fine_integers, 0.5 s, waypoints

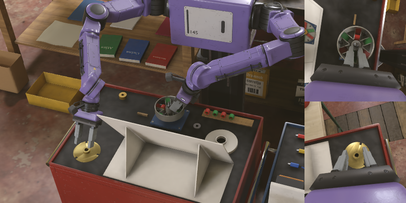R 730 -293 55, 56 -4 -83, -7 -100 0, 45. L 481 -29 75, -2 -50 -87, -100 4 0, 14. Base. Camera 1761 472 1403, -66 -31 -69, -35 93 -8
73045,-29305,5482,29834,-1018,9177,4491,48121,-2883,7497,18810,-19602,5032,1447,0,0,0

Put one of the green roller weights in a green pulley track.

73039,-29292,5492,29832,-1018,9179,4491,48148,-2899,7379,18815,-19602,5051,2947,8,-1,0
